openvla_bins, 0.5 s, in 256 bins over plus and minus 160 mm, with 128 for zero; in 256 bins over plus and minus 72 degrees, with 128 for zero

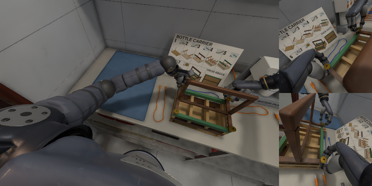R 503 29 598, -17 72 67, -75 -54 38, 19, tips 15 29 125, 23 64 126, 7 62 126, -10 40 66, -21 39 59. L 250 -45 648, 19 71 67, -72 57 -40, 19, tips 16 -31 125, 24 -65 126, 7 -65 126, -10 -40 65, -21 -39 59. Base. Head 25 55. Camera 643, 0 -57 -82

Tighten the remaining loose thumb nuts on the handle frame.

128 129 127 128 166 183 6 128 130 127 128 126 127 128 126 127 128 128 124 128 128 125 129 127 129 128 164 180 8 128 126 128 128 129 128 128 129 128 128 128 124 128 128 125 128 128 128 128 128
